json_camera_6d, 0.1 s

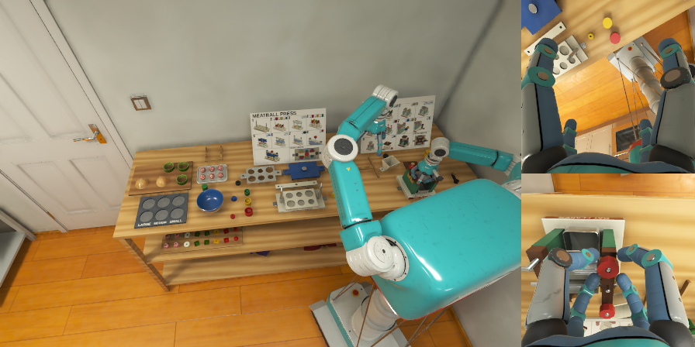R 781 27 1365, 3 66 76, -79 -45 42, 33, tips 0 -23 123, 23 0 124, 0 23 123, -23 0 123. L 437 -128 1133, 4 65 76, 93 -29 20, 126, tips 0 73 123, 73 0 123, 0 -73 123, -73 0 123. Base. Camera 1211, -4 -65 -76
{"right": {"position": [0.781, 0.027, 1.365], "rotation": [-0.616, 0.606, -0.503, -0.787, -0.452, 0.420], "gripper": 0.033, "thumb": [0.000, -0.023, 0.123], "index": [0.023, 0.000, 0.124], "middle": [0.000, 0.023, 0.123], "ring": [-0.023, 0.000, 0.123]}, "left": {"position": [0.437, -0.128, 1.133], "rotation": [-0.353, -0.706, 0.614, 0.935, -0.291, 0.203], "gripper": 0.126, "thumb": [0.000, 0.073, 0.123], "index": [0.073, 0.000, 0.123], "middle": [0.000, -0.073, 0.123], "ring": [-0.073, 0.000, 0.123]}, "base": [0.000, 0.000, 0.000]}

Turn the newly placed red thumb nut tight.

{"right": {"position": [0.781, 0.028, 1.365], "rotation": [-0.174, 0.749, -0.639, -0.984, -0.112, 0.137], "gripper": 0.033, "thumb": [0.000, -0.023, 0.123], "index": [0.023, 0.000, 0.124], "middle": [0.000, 0.023, 0.123], "ring": [-0.023, 0.000, 0.123]}, "left": {"position": [0.437, -0.128, 1.133], "rotation": [-0.353, -0.705, 0.614, 0.935, -0.291, 0.203], "gripper": 0.126, "thumb": [0.000, 0.073, 0.123], "index": [0.073, 0.000, 0.123], "middle": [0.000, -0.073, 0.123], "ring": [-0.073, 0.000, 0.123]}, "base": [0.000, 0.000, 0.000]}
